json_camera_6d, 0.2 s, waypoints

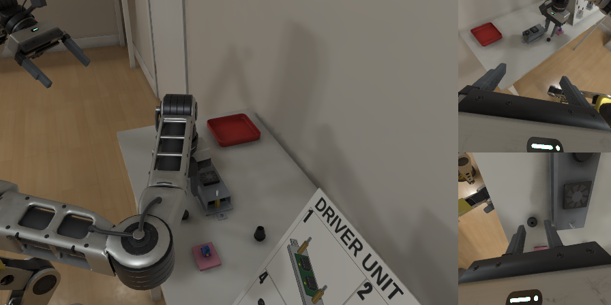R -99 89 861, -3 81 59, 89 -25 38, 38. L -383 -193 923, 68 72 12, -46 56 -69, 110. Camera 1450, 2 -80 -59
{"right": {"position": [-0.099, 0.089, 0.861], "rotation": [-0.457, -0.535, 0.711, 0.889, -0.252, 0.382], "gripper": 0.038}, "left": {"position": [-0.383, -0.193, 0.923], "rotation": [0.562, -0.416, -0.714, -0.464, 0.556, -0.689], "gripper": 0.110}}

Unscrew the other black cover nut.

{"right": {"position": [-0.092, 0.053, 0.867], "rotation": [-0.304, -0.570, 0.764, 0.952, -0.160, 0.259], "gripper": 0.038}, "left": {"position": [-0.383, -0.193, 0.923], "rotation": [0.562, -0.417, -0.714, -0.464, 0.556, -0.690], "gripper": 0.110}}
